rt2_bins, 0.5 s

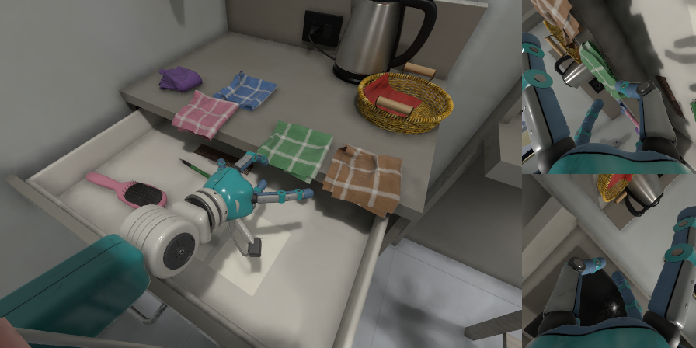R 484 -206 349, 93 25 -26, 25 7 97, 18, tips 0 -16 123, 96 0 109, 0 16 123, -96 0 108. L 397 194 144, 94 -8 -32, -33 -17 -93, 28, tips 0 21 123, 96 0 108, 0 -21 123, -92 0 112. Base. Head 31 49. Camera 142 41 482, 56 34 -75, 52 -85 0

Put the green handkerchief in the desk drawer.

0 128 128 128 128 128 128 220 128 128 128 128 128 128 128 128 128 128 128 128 145 125 112 130 96 135 198 128 128 128 128 128 128 128 128 128 128 128 128 128 128 128 128 128
